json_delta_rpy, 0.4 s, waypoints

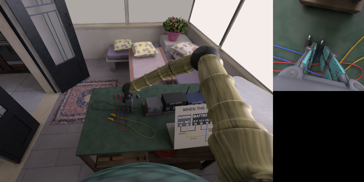R 743 -91 28, 1 0 -100, -98 20 -1, 23. Base. Head -12 45. Camera 130 -18 851, 69 -15 -71, -21 -98 0

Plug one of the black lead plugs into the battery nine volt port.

{"arm": {"position": {"x": 0.2, "y": -0.1, "z": -9.0}, "rotation": {"roll": 0.0, "pitch": 0.0, "yaw": 0.2}}}
